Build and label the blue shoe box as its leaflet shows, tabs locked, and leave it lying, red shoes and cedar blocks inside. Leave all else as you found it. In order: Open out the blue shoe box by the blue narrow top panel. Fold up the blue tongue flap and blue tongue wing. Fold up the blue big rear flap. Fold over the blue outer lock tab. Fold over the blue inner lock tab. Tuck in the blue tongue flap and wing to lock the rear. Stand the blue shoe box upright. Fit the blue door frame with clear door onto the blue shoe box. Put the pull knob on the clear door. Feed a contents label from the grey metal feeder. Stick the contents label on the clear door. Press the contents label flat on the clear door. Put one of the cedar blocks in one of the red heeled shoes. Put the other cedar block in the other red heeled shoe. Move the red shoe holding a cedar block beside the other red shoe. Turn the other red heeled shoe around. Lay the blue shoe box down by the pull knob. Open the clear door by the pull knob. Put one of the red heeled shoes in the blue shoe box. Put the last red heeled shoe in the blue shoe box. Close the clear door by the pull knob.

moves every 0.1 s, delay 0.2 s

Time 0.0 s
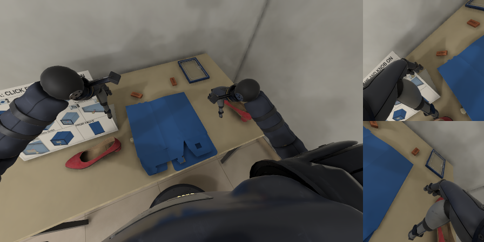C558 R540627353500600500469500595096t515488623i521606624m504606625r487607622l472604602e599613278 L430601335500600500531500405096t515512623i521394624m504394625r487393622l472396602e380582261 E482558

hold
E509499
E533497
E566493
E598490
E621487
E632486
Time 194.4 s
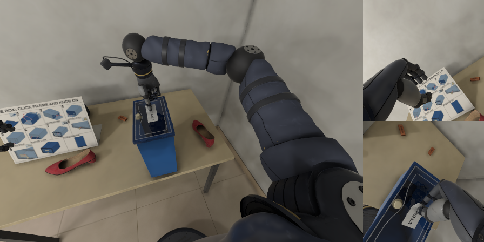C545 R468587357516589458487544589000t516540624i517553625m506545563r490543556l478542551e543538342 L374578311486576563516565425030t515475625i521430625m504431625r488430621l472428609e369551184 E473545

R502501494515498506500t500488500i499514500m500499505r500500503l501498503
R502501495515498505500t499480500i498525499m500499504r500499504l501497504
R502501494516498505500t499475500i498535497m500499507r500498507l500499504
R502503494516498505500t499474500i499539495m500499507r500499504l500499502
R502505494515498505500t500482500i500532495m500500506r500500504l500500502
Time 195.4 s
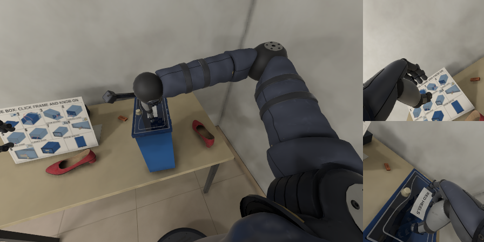C545 R469589354497599515476485596060t515502624i515610620m506544574r490541564l478539557e555536342 L374578312486576563516565426030t515475625i521430625m504431625r488430621l472428609e369552184 E473545

R500507505i500489503
R500507505l500500501
R500506504
R500506504
R500506505t500504500i500499500
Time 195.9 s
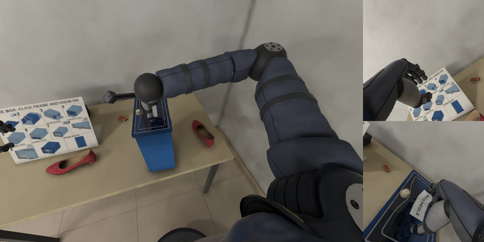C545 R469589355497599515476484596055t515498624i515593625m506543574r490540566l479539559e555536342 L374578312486576563516565425030t515475625i521430625m504431625r488430621l472428609e369552184 E473545

R500506506
R500505506t500507500
R500505506t500507501
R500505506t500507501
hold
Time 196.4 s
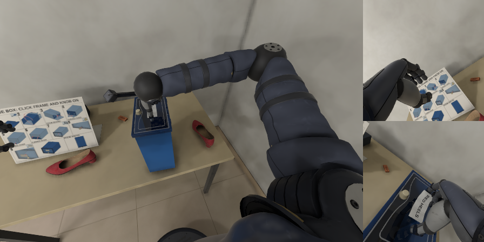C545 R469589357497599515476484596054t515499624i515592625m506543574r490540566l479539559e555537342 L374578312486576563516565426030t515475625i521430625m504431625r488430621l472428609e369552184 E473545

R500504503t500507501
R500500503
R501496502
R500491502t500502500
R500490500t500497499
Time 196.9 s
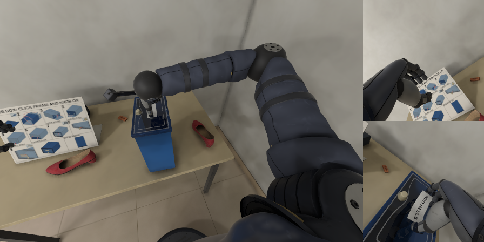C545 R468588357498599516476484596048t515505625i515592625m506543574r490540566l479539559e555537341 L374578311486576563516565425030t515475625i521430625m504431625r488430621l472428609e369552184 E473545

R500493499
Rt500496500
hold
hold
R497503514
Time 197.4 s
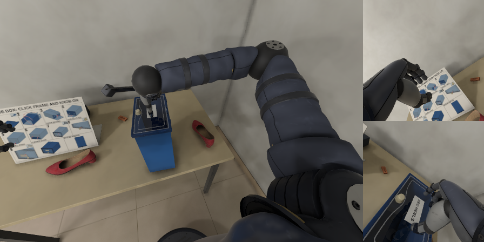C545 R468585357498599516477484596051t515502624i515592625m506543574r490540566l479539559e555535341 L374578311486576563516565425030t515475625i521430625m504431625r488430621l472428609e369552184 E473545

R494506526e498504501
R495510519e498503501
R498512507
R500508500
R501504499t500501500
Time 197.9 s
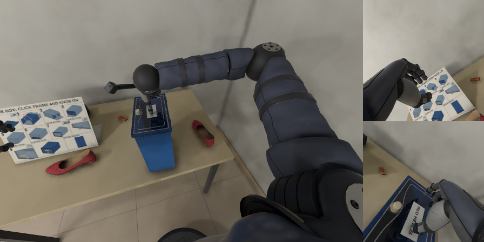C545 R467588365498599516476484596052t515500624i515592625m506543574r490540566l479539559e554536341 L374578311486576563516565425030t515475625i521430625m504431625r488430621l472428609e369552184 E473545

R501499500t500501500
R500494503
R496494513
R494498522
R496505516
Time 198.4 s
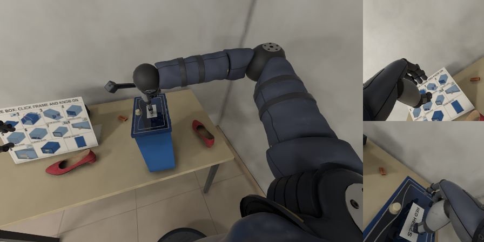C545 R466587366498599516477484596051t515502624i515592625m506543574r490540566l479539559e554537341 L374578311486576563516565425030t515475625i521430625m504431625r488430621l472428609e369552184 E473545

R499509506
R500507501
R501504499t501500500
R501499500
R500491500e501491498
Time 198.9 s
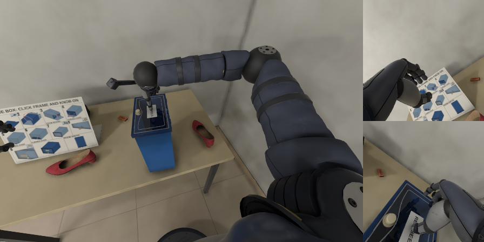C545 R465589372498599516477484596051t514502624i515592625m506543574r490540566l479539559e553538342 L374578312486576563516565425030t515475625i521430625m504431625r488430621l472428609e369552184 E473545

R499475500
R499463499
R500473499
hold
hold
